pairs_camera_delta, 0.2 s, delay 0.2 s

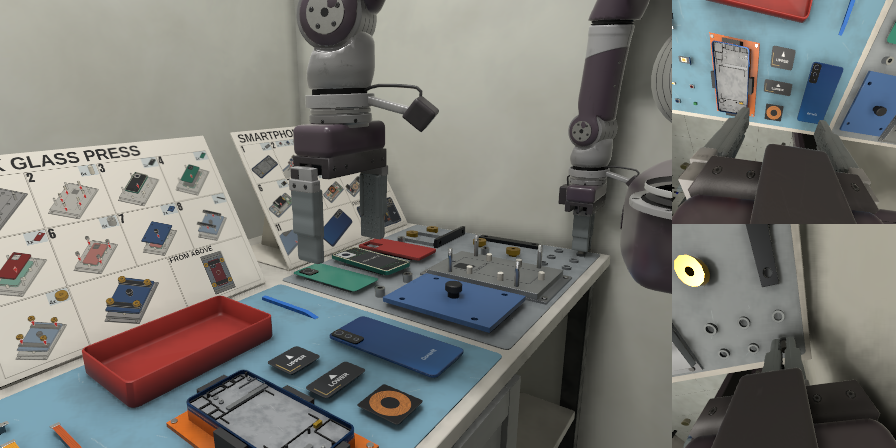R 488 39 957, 5 96 27, 65 -24 72, 8. L 9 15 525, 3 97 26, 65 -22 73, 94. Base. Camera 322, -4 -97 -25

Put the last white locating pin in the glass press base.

R: position x=+0 y=-10 z=-2 rotation rx=+0.1 ry=+0.0 rz=+0.0 grip=-3 | L: position x=+0 y=+0 z=+0 | base forward=+0 left=+0 turn_left=+0.0
